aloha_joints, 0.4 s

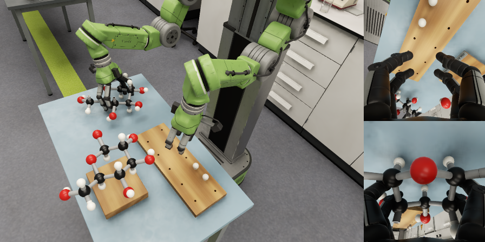R joints -2 18 -3 95 87 -156 -125, 478 -108 42, -12 31 -94, -93 -36 0, 92, tips 17 -58 146, 18 50 145, -18 51 145, -18 -51 145. L joints 9 -27 72 69 129 146 -39, 457 229 125, 7 -11 -99, 90 44 1, 39, tips 18 27 146, 18 -28 146, -18 -27 147, -18 27 147. Torso joints 735. Base. Camera 781 573 716, -47 -50 -73, -78 62 8
[0.162, -0.464, 1.262, 1.208, 2.245, 2.547, -0.677, 0.31, 0.018, 0.027, 0.146, 0.018, -0.028, 0.146, -0.018, -0.027, 0.147, -0.018, 0.027, 0.147, -0.029, 0.306, -0.044, 1.664, 1.518, -2.720, -2.181, 0.73, 0.017, -0.058, 0.146, 0.018, 0.050, 0.145, -0.018, 0.051, 0.145, -0.018, -0.051, 0.145, 0.735, 0.000, 0.000, 0.000]

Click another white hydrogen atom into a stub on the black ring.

[0.428, -0.461, 1.180, 1.207, 2.311, 2.454, -0.758, 0.31, 0.018, 0.027, 0.147, 0.018, -0.028, 0.146, -0.018, -0.027, 0.147, -0.018, 0.027, 0.147, -0.028, 0.306, -0.046, 1.664, 1.515, -2.714, -2.187, 0.61, 0.019, -0.022, 0.145, 0.017, 0.002, 0.137, -0.019, 0.003, 0.137, -0.019, -0.003, 0.138, 0.735, 0.000, 0.000, 0.000]
